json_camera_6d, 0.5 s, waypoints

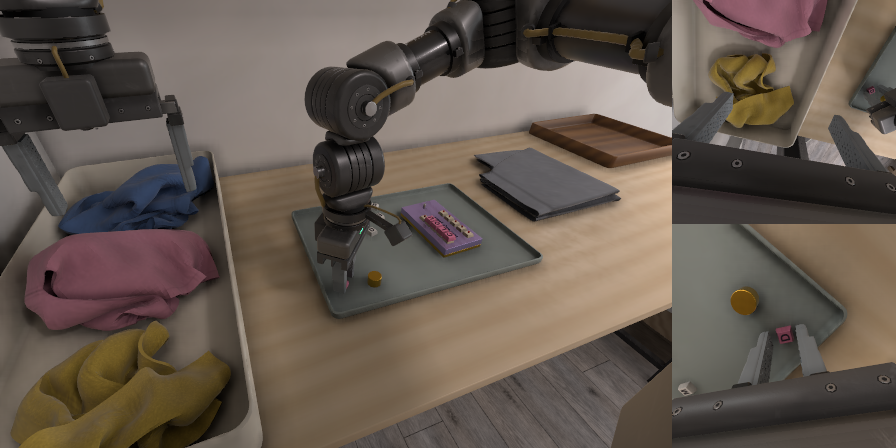R 13 90 550, -1 80 59, -36 55 -75, 28. L -216 -36 336, -1 81 59, 91 -23 34, 110. Camera 423, 1 -81 -59
{"right": {"position": [0.013, 0.090, 0.550], "rotation": [0.932, 0.224, -0.286, -0.363, 0.550, -0.752], "gripper": 0.028}, "left": {"position": [-0.216, -0.036, 0.336], "rotation": [-0.408, -0.541, 0.735, 0.913, -0.232, 0.335], "gripper": 0.110}}

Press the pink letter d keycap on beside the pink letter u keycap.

{"right": {"position": [0.013, 0.096, 0.554], "rotation": [0.932, 0.225, -0.285, -0.363, 0.550, -0.752], "gripper": 0.000}, "left": {"position": [-0.217, -0.036, 0.335], "rotation": [-0.407, -0.541, 0.736, 0.913, -0.232, 0.335], "gripper": 0.110}}
